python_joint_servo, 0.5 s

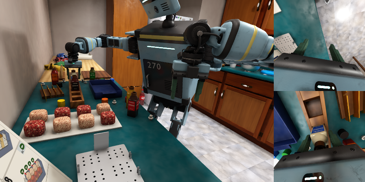R joints 100 99 -89 107 88 -80 -52, 330 -576 83, 0 -1 -100, 87 -50 1, 60. L joints 117 58 -84 120 98 -98 94, 416 261 198, 0 0 -100, -52 86 0, 72. Torso joints 451. Base. Camera 930 416 378, -77 -55 -32, -60 80 7
right.servo_j([1.749, 1.736, -1.547, 1.873, 1.537, -1.400, -0.910])
right.gripper.move(0.060)
left.servo_j([2.043, 1.010, -1.473, 2.089, 1.715, -1.702, 1.635])
left.gripper.move(0.072)
torso.move(0.451)
base.move(0.000, 0.000, 0.000)

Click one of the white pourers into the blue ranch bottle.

right.servo_j([1.760, 1.741, -1.512, 1.879, 1.548, -1.445, -0.911])
right.gripper.move(0.062)
